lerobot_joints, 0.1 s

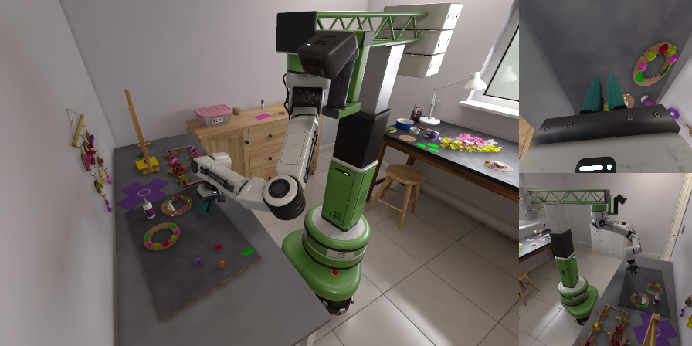R joints -41 67 106 120 -45 -78 2, 688 -169 88, 30 -16 -94, 95 8 29, 14. Torso joints 516. Base. Camera 945 530 727, -51 -66 -55, -78 62 -2
{"j1.pos": -41.4, "j2.pos": 66.8, "j3.pos": 106.1, "j4.pos": 120.4, "j5.pos": -45.4, "j6.pos": -77.6, "j7.pos": 2.0, "grip.pos": 15, "t1.pos": 516.0, "forward.pos": 0.0, "left.pos": 0.0, "turn_left.pos": 0.0}

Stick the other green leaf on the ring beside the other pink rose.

{"j1.pos": -51.5, "j2.pos": 64.4, "j3.pos": 106.9, "j4.pos": 125.6, "j5.pos": -44.1, "j6.pos": -82.7, "j7.pos": -9.5, "grip.pos": 15, "t1.pos": 516.0, "forward.pos": 0.0, "left.pos": 0.0, "turn_left.pos": 0.0}
